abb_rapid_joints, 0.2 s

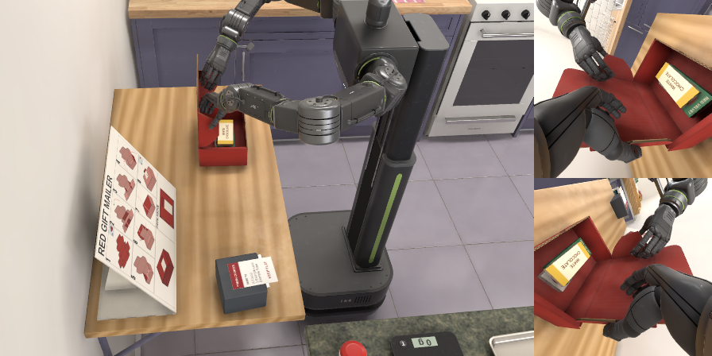R joints 82 53 -86 117 69 -43 -18, 522 -97 177, 47 -2 -88, 18 98 7, 56, tips 12 5 105, 17 74 105, 4 74 105, -10 75 102, -23 75 92. L joints 111 46 -122 113 85 -22 -23, 532 85 177, 47 -1 -88, -8 100 -6, 53, tips 11 -7 104, 18 -73 106, 3 -72 105, -11 -68 102, -22 -70 92. Torso joints 813. Base. Camera 564 1305 1200, -12 -68 -72, -99 12 5
T_ROB_R: MoveAbsJ [81.9,53.2,-86.0,117.2,69.3,-43.4,-17.9], vmax, fine, tool0;
T_ROB_R: g_MoveTo 56.2;
T_ROB_R: Set_thumb [12.1,5.4,104.8];
T_ROB_R: Set_index [17.2,74.2,105.3];
T_ROB_R: Set_middle [3.5,74.1,105.0];
T_ROB_R: Set_ring [-10.4,74.9,102.3];
T_ROB_R: Set_little [-23.3,74.6,92.0];
T_ROB_L: MoveAbsJ [111.4,45.5,-122.3,112.6,85.1,-21.8,-23.0], vmax, fine, tool0;
T_ROB_L: g_MoveTo 53.3;
T_ROB_L: Set_thumb [11.2,-6.6,104.4];
T_ROB_L: Set_index [17.6,-73.0,105.9];
T_ROB_L: Set_middle [3.4,-71.9,105.4];
T_ROB_L: Set_ring [-10.6,-68.5,102.0];
T_ROB_L: Set_little [-21.7,-69.5,91.7];
Set_torso [813.4];
Set_base [0.0,0.0,0.0];

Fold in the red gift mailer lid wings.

T_ROB_R: MoveAbsJ [79.1,50.1,-83.8,119.8,55.5,-46.4,1.1], vmax, fine, tool0;
T_ROB_R: g_MoveTo 55.1;
T_ROB_R: Set_thumb [14.8,6.3,104.8];
T_ROB_R: Set_index [17.1,73.8,105.0];
T_ROB_R: Set_middle [3.5,74.3,105.0];
T_ROB_R: Set_ring [-10.4,74.6,102.4];
T_ROB_R: Set_little [-26.4,76.8,91.2];
T_ROB_L: MoveAbsJ [106.6,45.1,-116.6,115.9,62.0,-25.4,5.8], vmax, fine, tool0;
T_ROB_L: g_MoveTo 53.1;
T_ROB_L: Set_thumb [12.6,-7.3,104.6];
T_ROB_L: Set_index [17.6,-73.9,105.9];
T_ROB_L: Set_middle [3.4,-72.3,105.4];
T_ROB_L: Set_ring [-10.6,-68.3,102.0];
T_ROB_L: Set_little [-22.6,-70.2,91.8];
Set_base [0.0,-0.1,0.0];
